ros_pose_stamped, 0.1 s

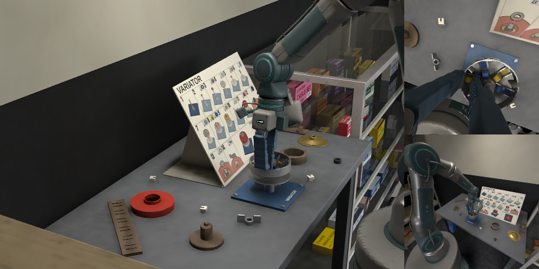R 423 83 97, -5 13 -99, 30 -94 -14, 16. Base. Camera -420 1112 719, 67 -64 -38, -70 -72 -1
pose: {position: {x: 0.4226, y: 0.0828, z: 0.0966}, orientation: {x: -0.985, y: -0.155, z: 0.012, w: 0.069}}
gripper: {position: 0.0155}
base: {forward: 0.0000, left: 0.0000, turn_left: 0.000}

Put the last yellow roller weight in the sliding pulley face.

pose: {position: {x: 0.4228, y: 0.0827, z: 0.1108}, orientation: {x: -0.985, y: -0.155, z: 0.009, w: 0.071}}
gripper: {position: 0.0265}
base: {forward: -0.0002, left: 0.0000, turn_left: 0.000}
